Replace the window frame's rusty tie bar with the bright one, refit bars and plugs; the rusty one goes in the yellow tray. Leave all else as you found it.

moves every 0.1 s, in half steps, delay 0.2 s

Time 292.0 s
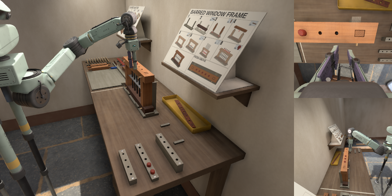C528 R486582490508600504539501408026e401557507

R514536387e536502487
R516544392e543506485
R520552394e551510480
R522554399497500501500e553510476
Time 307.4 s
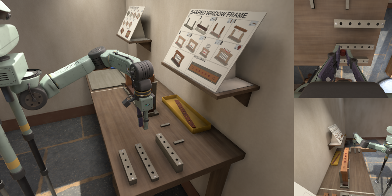C528 R502615411504600501539499408017e440563481

R477446603503500499500e437480554
R477448599503500499500e440484546
R477446599503500499500e439486544
R478444601e438488539
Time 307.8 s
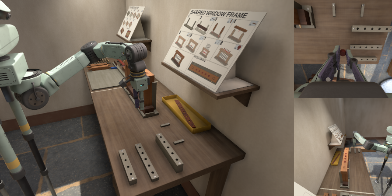C528 R497604432506600502539499408017e427559493

R477444603501500498500e440488536
R478446601501500498500e441490532
R476446600503500497500e444490526
R478446601e448490522
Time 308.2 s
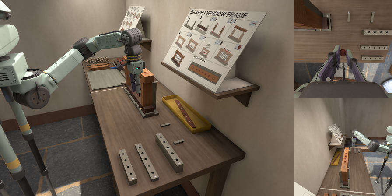C528 R492592453507600502539499408017e414556501

R484450602e459492515
R493456605e472494510
R507468609498500504500e490498502
R523482607498500506500
